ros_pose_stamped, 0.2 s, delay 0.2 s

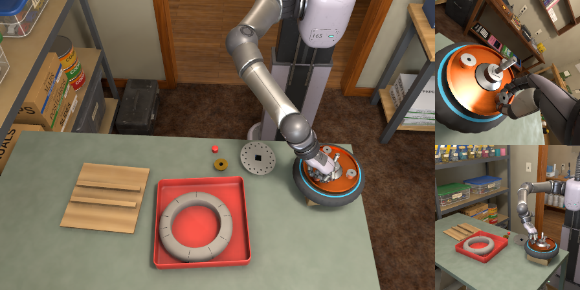R 603 -50 120, -1 -2 -100, 37 93 -2, 18, tips 12 25 104, 20 56 105, 5 55 105, -8 34 53. Base. Camera 1128 -301 984, -58 -3 -81, -5 100 0
pose: {position: {x: 0.6026, y: -0.0500, z: 0.1203}, orientation: {x: -0.188, y: -0.982, z: 0.009, w: 0.002}}
gripper: {position: 0.0177}
thumb: {thumb_x: 0.0118, thumb_y: 0.0253, thumb_z: 0.1036}
index: {index_x: 0.0201, index_y: 0.0563, index_z: 0.1054}
middle: {middle_x: 0.0047, middle_y: 0.0550, middle_z: 0.1051}
ring: {ring_x: -0.0081, ring_y: 0.0339, ring_z: 0.0525}
base: {forward: 0.0000, left: 0.0000, turn_left: 0.000}

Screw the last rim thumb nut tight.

pose: {position: {x: 0.6001, y: -0.0473, z: 0.1202}, orientation: {x: -0.552, y: -0.834, z: 0.002, w: 0.002}}
gripper: {position: 0.0027}
thumb: {thumb_x: 0.0147, thumb_y: 0.0418, thumb_z: 0.0981}
index: {index_x: 0.0182, index_y: 0.0462, index_z: 0.1024}
middle: {middle_x: 0.0047, middle_y: 0.0455, middle_z: 0.1015}
ring: {ring_x: -0.0081, ring_y: 0.0339, ring_z: 0.0498}
base: {forward: 0.0001, left: -0.0001, turn_left: 0.000}
